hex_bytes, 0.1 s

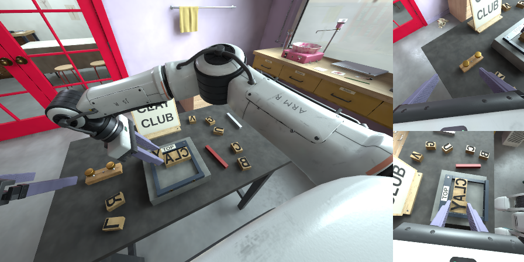R -139 381 271, 43 88 19, 41 0 -91, 49. L -435 373 179, 5 82 57, 100 0 -9, 128. Base. Camera 495, 0 70 72, 100 0 0

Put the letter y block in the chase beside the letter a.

7FC7FF80C800800800B1C800800800800800800000800800800
